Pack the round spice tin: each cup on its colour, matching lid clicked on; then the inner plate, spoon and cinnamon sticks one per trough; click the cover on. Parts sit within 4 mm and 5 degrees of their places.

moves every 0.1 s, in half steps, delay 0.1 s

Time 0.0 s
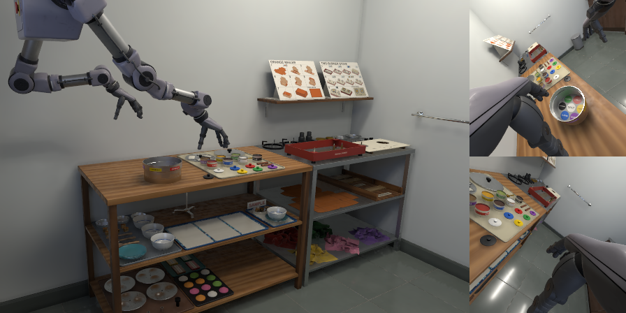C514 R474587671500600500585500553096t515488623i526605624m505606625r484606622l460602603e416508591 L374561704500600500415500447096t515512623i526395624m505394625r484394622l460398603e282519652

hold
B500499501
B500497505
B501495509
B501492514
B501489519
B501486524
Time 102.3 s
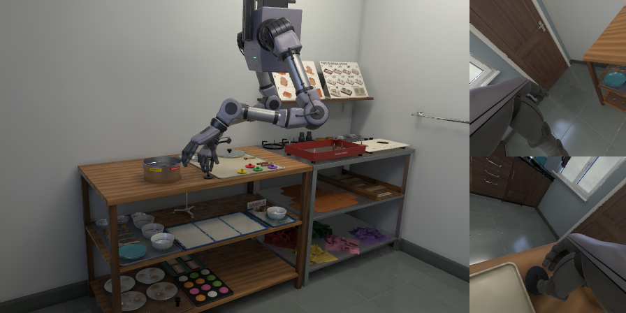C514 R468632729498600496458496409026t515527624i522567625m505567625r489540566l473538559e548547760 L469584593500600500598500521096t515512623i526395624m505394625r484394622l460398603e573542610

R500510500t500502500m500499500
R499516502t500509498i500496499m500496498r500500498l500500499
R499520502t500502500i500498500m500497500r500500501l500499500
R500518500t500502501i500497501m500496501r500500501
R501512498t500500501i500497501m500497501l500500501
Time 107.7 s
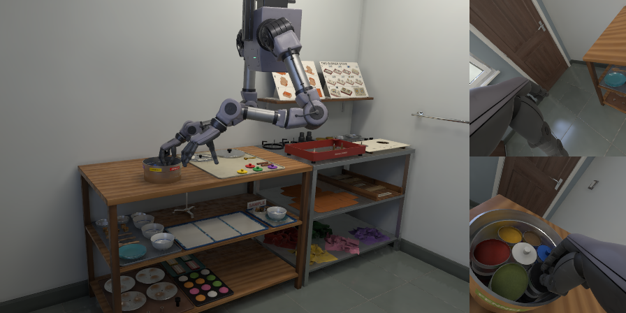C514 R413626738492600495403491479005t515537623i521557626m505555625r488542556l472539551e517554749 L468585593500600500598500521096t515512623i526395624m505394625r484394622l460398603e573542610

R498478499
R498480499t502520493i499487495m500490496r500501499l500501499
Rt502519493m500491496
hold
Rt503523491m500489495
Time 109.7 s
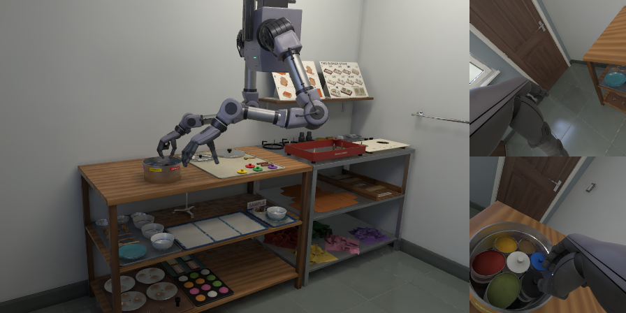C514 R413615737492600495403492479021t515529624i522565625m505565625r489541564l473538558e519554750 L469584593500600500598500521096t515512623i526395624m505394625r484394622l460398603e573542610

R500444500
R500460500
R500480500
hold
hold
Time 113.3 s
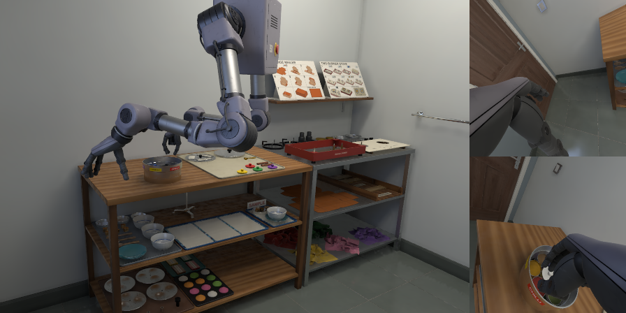C514 R427602703491600500407492537025t515527624i522567625m505567625r489540566l473538559e525554660 L400584546500600500596500472096t515512623i526395624m505394625r484394622l460398603e499542511

R586518551500536500500
R589518553500538500500
R591520554501540498500
R588518552501538498500
R588518552501538498500
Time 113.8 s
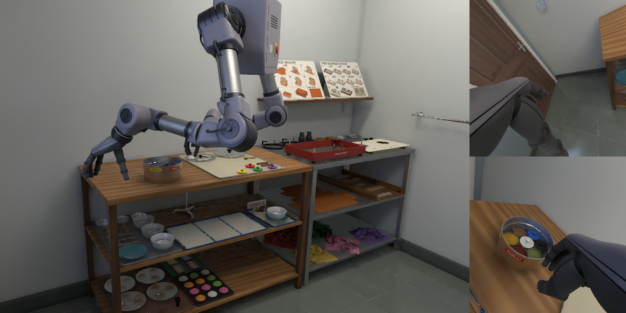C514 R450607717493600503426493567026t515526624i522567625m505568625r489540566l473538559e544549667 L400584546500600500596500472096t515512623i526395624m505394625r484394622l460398603e499542511

R589520553501538498500
R588518552501538498500
R589518553498538499500
R588518552498538499500
R589520553501540498500
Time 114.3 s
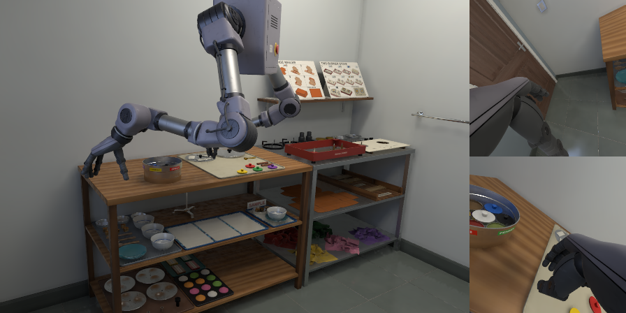C514 R475612732495600504453494588026t515526624i522567625m505568625r489540566l473538559e560540679 L400584546500600500596500472096t515512623i526395624m505394625r484394622l460398603e499542511

R589520550501538498500
R590518551499538497500
R589516553498538499500
R588518555500540500500
R589520553501540498500
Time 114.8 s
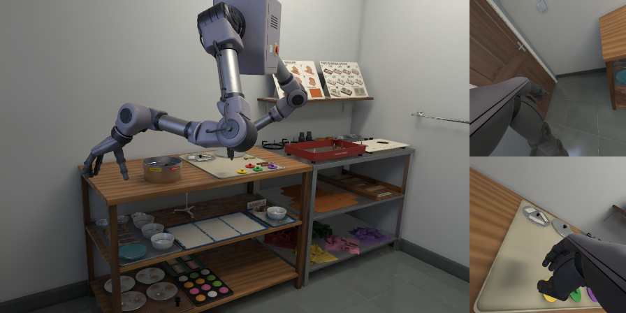C514 R499617746498600505488495599026t515526624i522567625m505568625r489540566l473538559e568530689 L400584546500600500596500472096t515512623i526395624m505394625r484394622l460398603e499542511

R589520553499538497500
R589518553499538497500
R589518553501538498500
R582526549500536500500
R574534544498534499500
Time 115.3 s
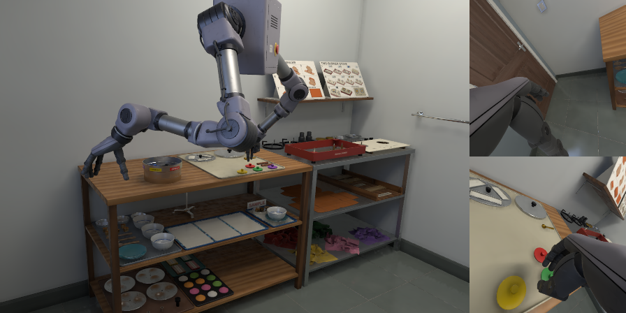C514 R524623761501600505524495597026t515526624i522567625m505568625r489540566l473538559e569524698 L400584546500600500596500472096t515512623i526395624m505394625r484394622l460398603e499542511

R555538533498528499500
R535536520501522498500
R517524507501512498500
hold
hold
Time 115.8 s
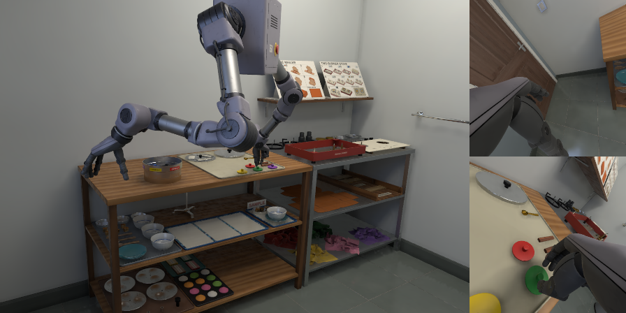C514 R534631767502600504542496591026t515526624i522567625m505568625r489540566l473538559e564528698 L400584546500600500596500472096t515512623i526395624m505394625r484394622l460398603e499542511

hold
R497508501t500502500i500498500m500498500
R499516502t500503500i500499500m500499500
R499520502t501512497i500494498m500495498r500500498l500500499
R500520500t500502500i500497500m500497500r500500501l500499500
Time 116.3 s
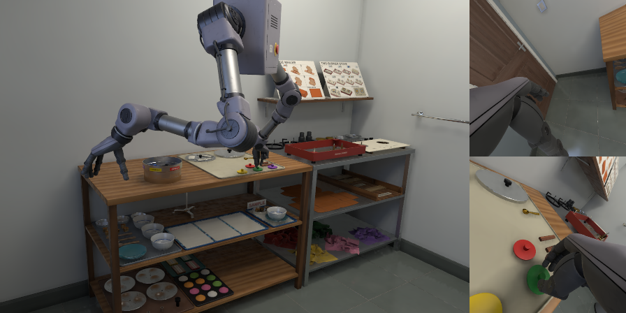C514 R534633768502600504542496591023t515529624i522566625m505566625r489540566l473538559e562530697 L400584546500600500596500472096t515512623i526395624m505394625r484394622l460398603e499542511

Rt500502501i500497501m500496501r500500501
R500504500i500498501m500497501l500500501
Rt500503500i500495500m500495500
Rt500505500i499494500m500494500
Rt500505500i499495500m500495500
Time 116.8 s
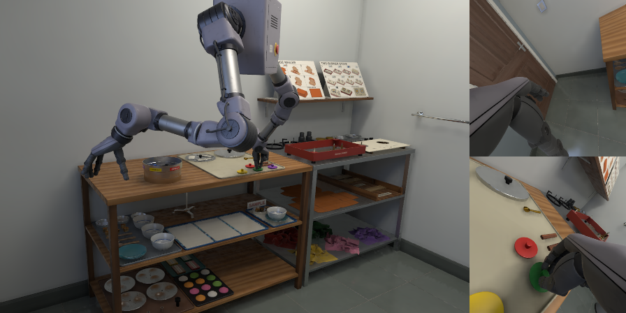C514 R534635768502600504542496591011t515534624i522560626m505559625r489540566l473538560e560532696 L400584546500600500596500472096t515512623i526395624m505394625r484394622l460398603e499542511

Rt500499500i500499500m500495500
Rt501509497i500494498m500496498r500500499l500500499
R500500500t502520492i499489496m500492495r500500497l500500497
Rt502522492i499489496
Rm500492496r500500497l500500497
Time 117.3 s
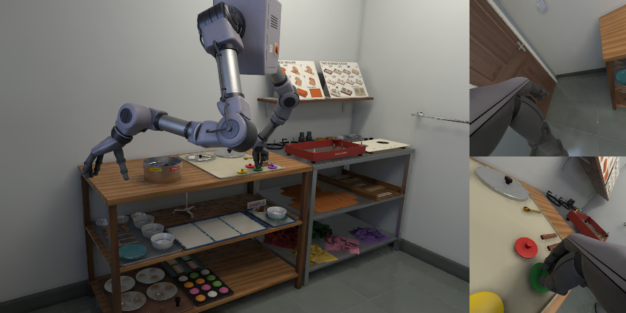C514 R534635768502600504542496591006t515536624i521557626m505556625r489540564l473538558e560532696 L400584546500600500596500472096t515512623i526395624m505394625r484394622l460398603e499542511

Rr500500497
Rr500500497l500500498
R497488501500498500500r500500497l500500498
R490466497500494500500
R474450490500488500500t503520492i499488495r500501497l500501498
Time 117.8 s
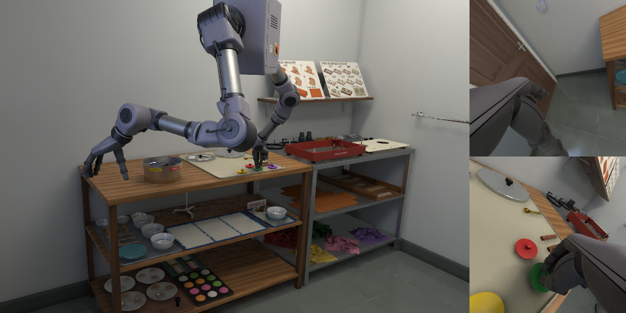C514 R534633768502600504541496591006t515536624i521557626m505556625r489540560l473538554e561531697 L400584546500600500596500472096t515512623i526395624m505394625r484394622l460398603e499542511

R446442481500480500500t503522491m500490495l500501498
R424452473500474500500t504524489i499486494m500489494r500501498l500501498
R409466466500472500500t504526489i499485494m500488494r500501499
R403480463497472501500r500501499l500501499
R399482463499470502500t504526489r500501499
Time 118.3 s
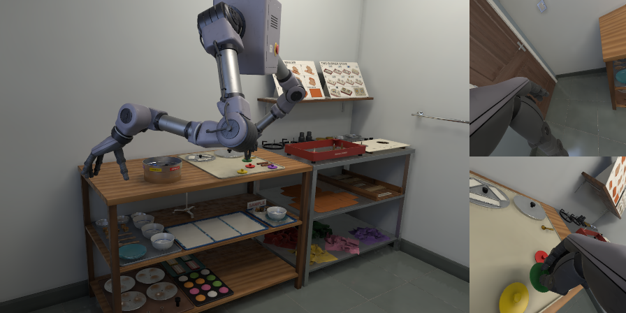C514 R516621761501600504521495598005t515537624i521557625m505556625r488542557l473539552e567525699 L400584546500600500596500472096t515512623i526395624m505394625r484394622l460398603e499542511

R400482466500470500500
R401482464500470500500
R399482463499470502500
R402482465499472502500
R401482464500472500500
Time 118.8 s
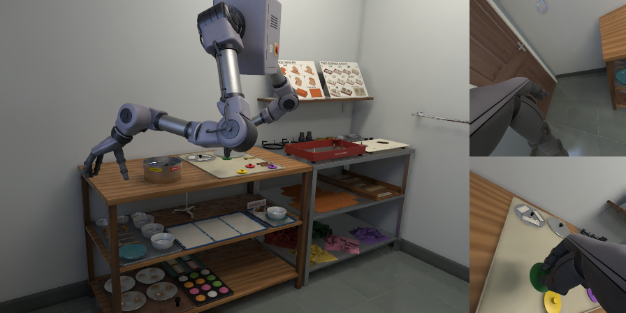C514 R488616751500600504493496600005t515537624i521558626m505556625r488542556l472540551e559535692 L400584546500600500596500472096t515512623i526395624m505394625r484394622l460398603e499542511

R401482464500472500500
R399482463499470502500
R401482464499470502500
R402482465500470500500
R401482464500470500500
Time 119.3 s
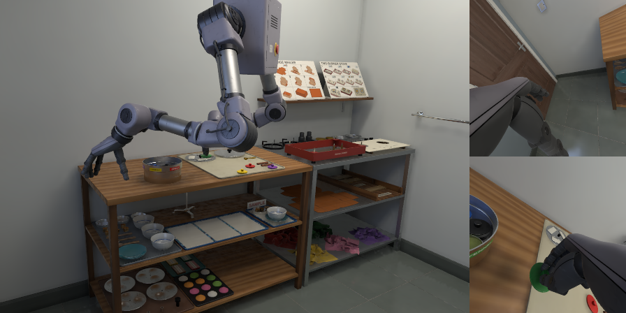C514 R461611741499600504466496594005t515537624i521558626m505556625r488542556l472540551e545545684 L400584546500600500596500472096t515512623i526395624m505394625r484394622l460398603e500542511

R402482465499472502500
R402482465499472502500
R404486466500472500500
R409494466500474500500
R422506472499476502500
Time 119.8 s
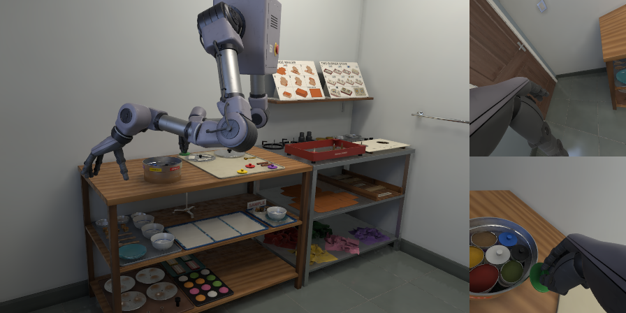C514 R434607731498600503442496582005t515537624i521558626m505556625r488542556l472540551e525552676 L400584546500600500596500472096t515512623i526395624m505394625r484394622l460398603e500542511

R443520479501480503500
R467522488502488501500
R490512494500496500500
hold
hold
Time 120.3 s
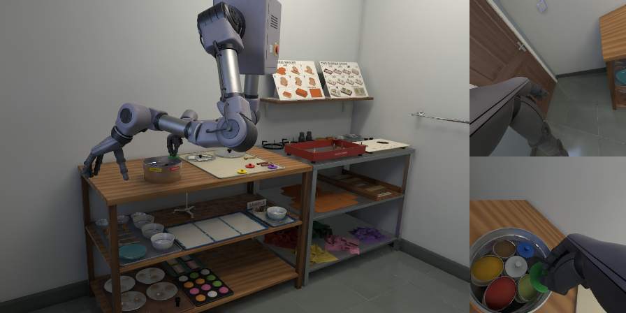C514 R423610727497600503433496574005t515537624i521558626m505556625r488542556l472540551e514553672 L400584546500600500596500472096t515512623i526395624m505394625r484394622l460398603e499542511

hold
R501532498502500504500
R501560498502500508500
R503560495
R501540498501500503500
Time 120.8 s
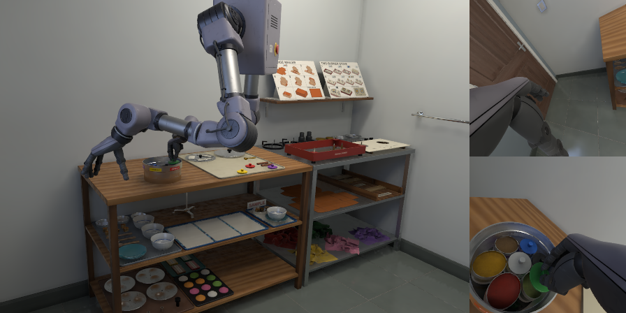C514 R424619727494600504433493574005t515537624i521558626m505556625r488542556l472540551e514554671 L400584546500600500596500472096t515512623i526395624m505394625r484394622l460398603e499542511

R502526501
R506522501
R506518501
R503516502
R503516499
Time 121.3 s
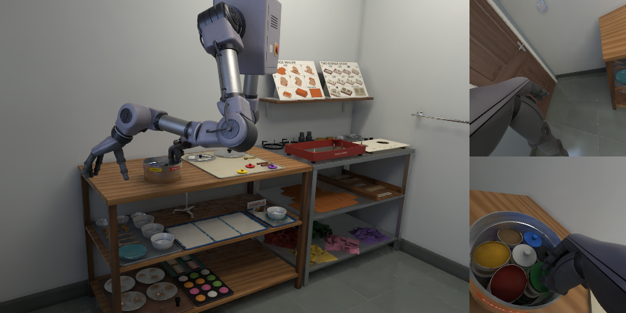C514 R425625727493600504433492574005t515537624i521558626m505556625r488542556l472540551e513554671 L400584546500600500596500472096t515512623i526395624m505394625r484394622l460398603e499542511

R506520497
R511528493
R513534489
R515536490
R514532492
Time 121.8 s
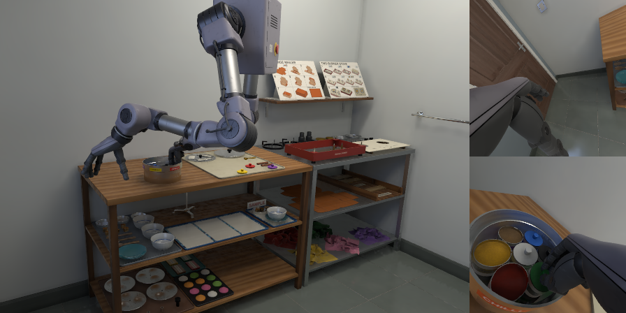C514 R425627727492600505433491573005t515537623i521558626m505556625r488542556l472540551e513553671 L400585546500600500596500472096t515512623i526395624m505394625r484394622l460398603e500542511

R507518495
R502500501
R500488500
R500478500
hold
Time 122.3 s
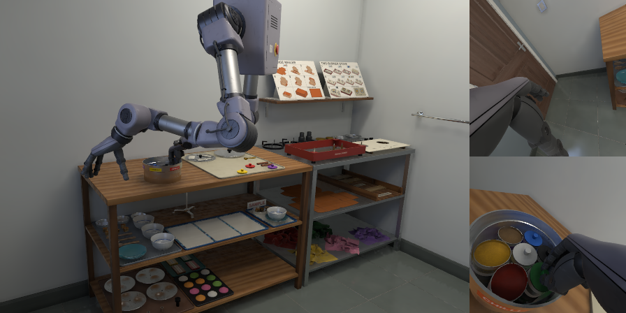C514 R425625727493600504433492574005t515537624i521558626m505556625r488542556l472540551e513554671 L400584546500600500596500472096t515512623i526395624m505394625r484394622l460398603e499542511

R499492502
hold
hold
hold
R501508498t502519493i499489496m500491496
R501514498t501506498i500497499m500497499
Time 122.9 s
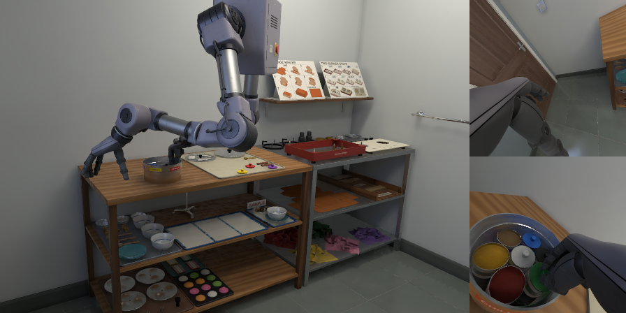C514 R425623727493600505433492574005t515537624i521558626m505556625r488542556l472540551e513554671 L400584546500600500596500472096t515512623i526395624m505394625r484394622l460398603e499542511

R501516498t500499500i500501500m500501500
R500510500t500501500i500500499m500500499
Rt500501500i500500499
Rt500501500i500501500m500500499
R500498500t500498499i500503500m500503500
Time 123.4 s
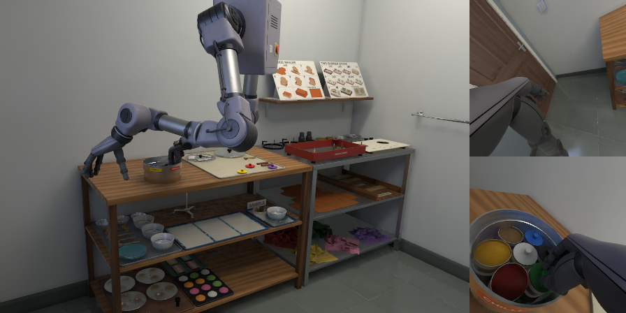C514 R425626727493600505433492574009t515535624i522560625m505558625r488542556l472540551e512554671 L400584546500600500596500472096t515512623i526395624m505394625r484394622l460398603e499542511

R500494500t500494499i501506500m500507500r500499502l500499502
R499474502500502500500t500493500m500507500r500499505l500499504
R505452503500504500500t500496500i500502500m500504500r500499505l500498505
R521432512500514500500t500499501m500501500r500499506l500499505
R540430523501524498500t500498500i500502500m500502500r500499505l500499504
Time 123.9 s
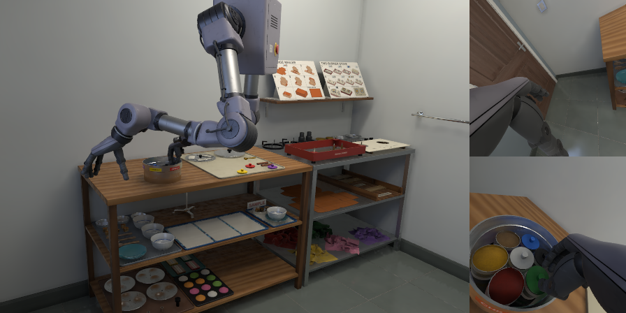C514 R425620727493600505434492575022t515529624i522566625m505565625r488541560l473538555e515554671 L400584546500600500596500472096t515512623i526395624m505394625r484394622l460398603e499542511

R566454538499528497500r500499504
R585488549498528499500t500498500
R594508553500530500500
R597514553501530498500
R595516552499530497500
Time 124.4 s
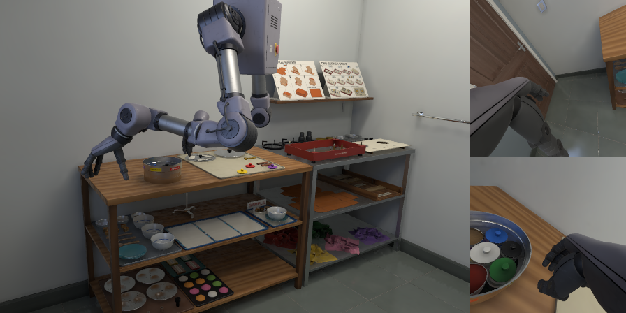C514 R443611738495600506455493589026t515527624i522567625m505567625r489540566l473537559e530551678 L400584546500600500596500472096t515512623i526395624m505394625r484394622l460398603e499542511

R594516553498530499500
R592516552498528499500
R592516552499528497500
R596516554501530498500
R596516554501530498500
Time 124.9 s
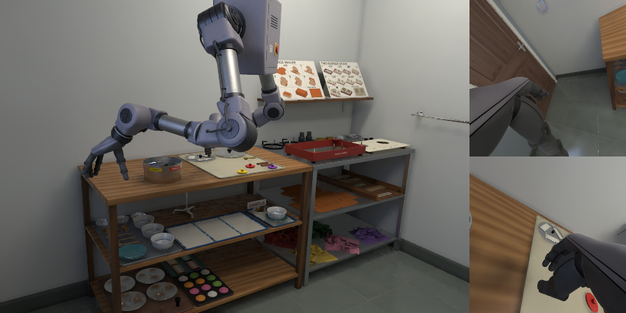C514 R469616752498600505481494598026t515526624i522567625m505567625r489540566l473537559e545544689 L400584546500600500596500472096t515512623i526395624m505394625r484394622l460398603e499542511

R597516553498530499500
R592514552498530499500
R594514553501530498500
R592516552501530498500
R595516552498530499500
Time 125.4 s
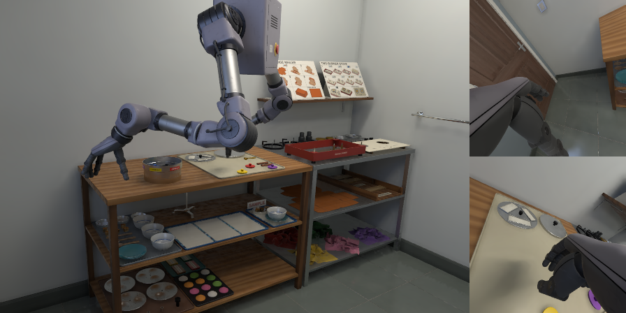C514 R495620767500600505509495599026t515526624i522567625m505567625r489540566l473537559e554535699 L400584546500600500596500472096t515512623i526395624m505394625r484394622l460398603e499542511

R592516552498528499500
R590522551498528499500
R576530544500526500500
R557536533501522498500
R537538519501516498500
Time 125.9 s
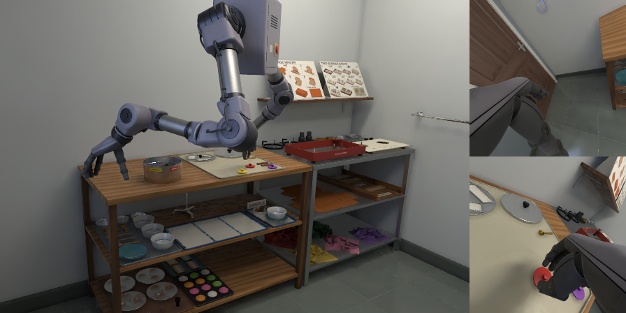C514 R519626781501600504535496594026t515526624i522567625m505567625r489540566l473537559e554530705 L400584546500600500596500472096t515512623i526395624m505394625r484394622l460398603e499542511

R517524507500508500500
R503508502
hold
hold
hold
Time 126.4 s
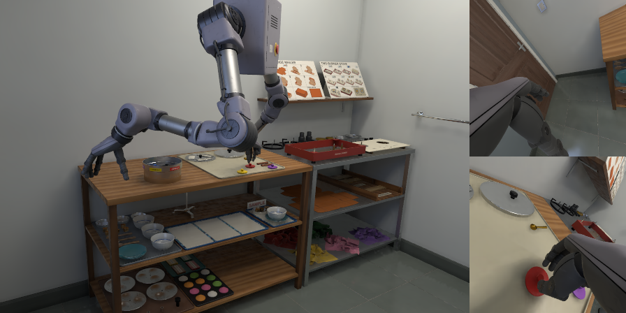C514 R524631784501600504542496591026t515526624i522567625m505567625r489540566l473537559e549534705 L400584546500600500596500472096t515512623i526395624m505394625r484394622l460398603e499542511

hold
R501508498t500503500i500497500m500497500
R499518497501502498500t501505499m500498499
R499522497t500501500i500499500m500500501
R498518499500500500500t500502501i500497500m500498501
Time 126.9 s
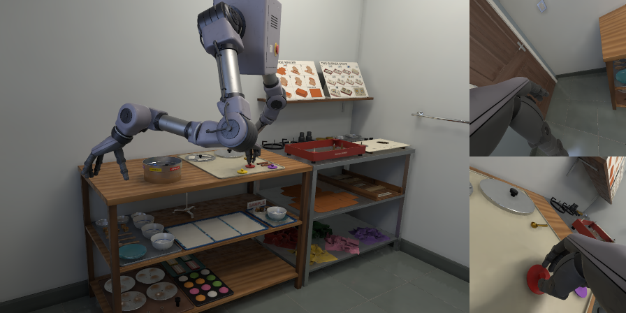C514 R524633783502600504542496590020t515530624i522565625m505565624r489540566l473537559e547535704 L400584546500600500596500472096t515512623i526395624m505394625r484394622l460398603e499542511

R500512500t500502501i500495500m500496501
Rt500504500m500494500
Rt500506500i499495500m500494500
Ri500495500m500494500
Rt500505500i499494500m500494500
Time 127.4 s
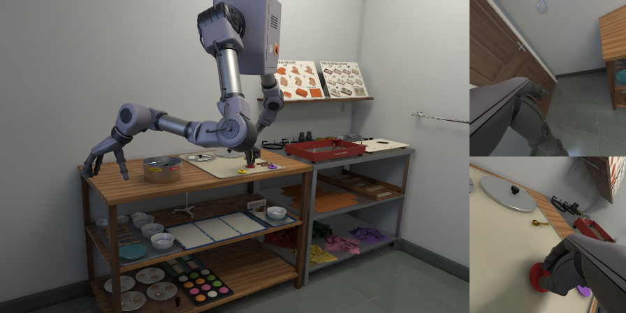C514 R524635783502600504542496591010t515534625i522559626m505559626r489540566l473537559e544537703 L400584546500600500596500472096t515512623i526395624m505394625r484394622l460398603e499542511

R500492500t500504499i500497499m500497499
R495474497t502515495i499493497m500494496r500500499l500501499
R484456488t503526489i499489495m500490493r500500497l500500497
R462446474500498500500t504529487i499486494m500487493
R440448459500496500500t503527488r500500497l500500498
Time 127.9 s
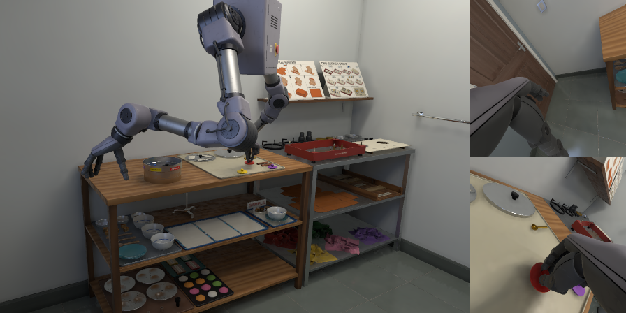C514 R522628781502600504542495591006t515537624i521558625m505557625r489540564l473538557e550534704 L400584546500600500596500472096t515512623i526395624m505394625r484394622l460398603e499542511

R426462449i499485494m500486493r500500497l500500498
R417478444498498499500l500500498
R411484442498496499500r500500497l500500498
R411484442
R416484445500498500500r500501497l500501498
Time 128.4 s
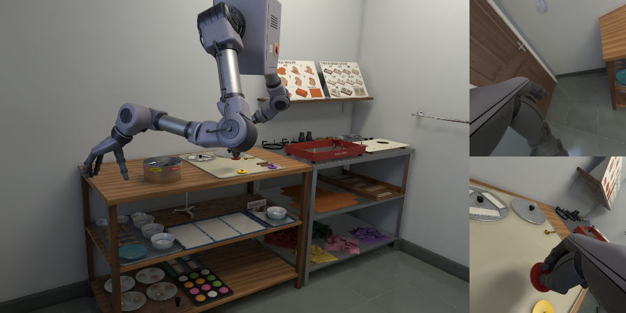C514 R501620767503600504539495592005t515537624i521557625m505557625r489540559l473538554e551536700 L400584546500600500596500472096t515512623i526395624m505394625r484394622l460398603e499542511

R414484442499496502500
R414484442
R415484443500496500500i499485494r500501499l500501499
R413484443
R414484444500498500500
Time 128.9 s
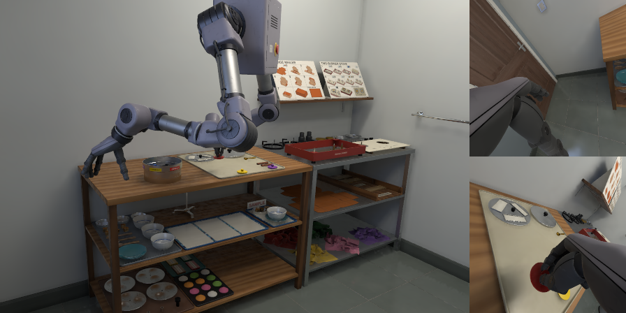C514 R477615751502600504537495593005t515537624i521557625m505557625r488541557l473539552e538546688 L400584546500600500596500472096t515512623i526395624m505394625r484394622l460398603e500542511

R416484445500498500500r500501499l500501499
R415484443500496500500
R414484442
R414484442499498502500
R414484442499496502500
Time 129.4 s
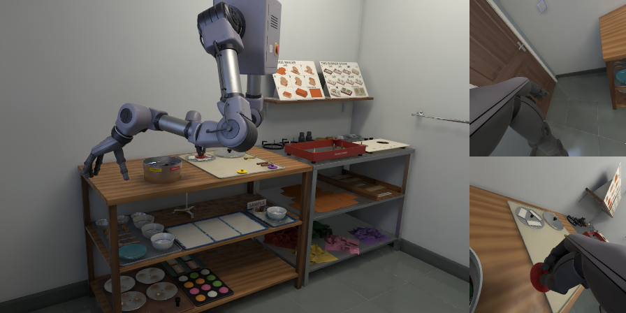C514 R454611736502600504535495594005t515537624i521557625m505557625r488543556l472540551e519553674 L400584546500600500596500472096t515512623i526395624m505394625r484394622l460398603e500542511

R415484443
R414484442500498500500
R414486444500498500500
R421494446500496500500
R428506452
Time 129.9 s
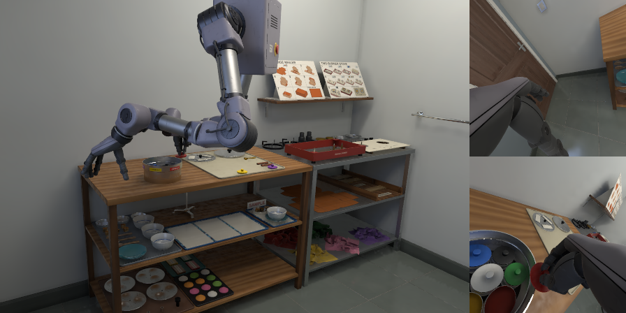C514 R431607720502600504532495595005t515537624i521557625m505557625r488543555l472540551e498553661 L400584546500600500596500472096t515512623i526395624m505394625r484394622l460398603e500542511

R447520463499498502500
R467524477499498502500
R485516489
hold
hold
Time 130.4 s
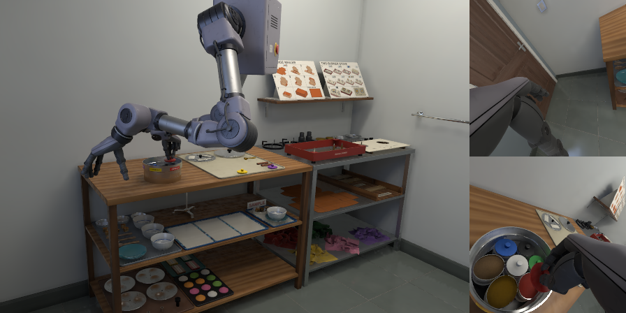C514 R421611713502600504530496595005t515537624i521557625m505557625r488543555l472540551e487550657 L400584546500600500596500472096t515512623i526395624m505394625r484394622l460398603e500542511

hold
hold
R500532500503500502500
R498560499508500502500
R499556497506500501500
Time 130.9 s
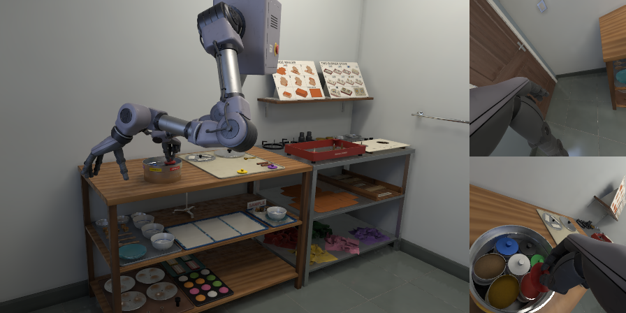C514 R421615713501600506531494595005t515537624i521557625m505557625r488543555l472540551e487549657 L400584546500600500596500472096t515512623i526395624m505394625r484394622l460398603e499542511

R498538499
R503526499
R506522497
R505518496
R501514498
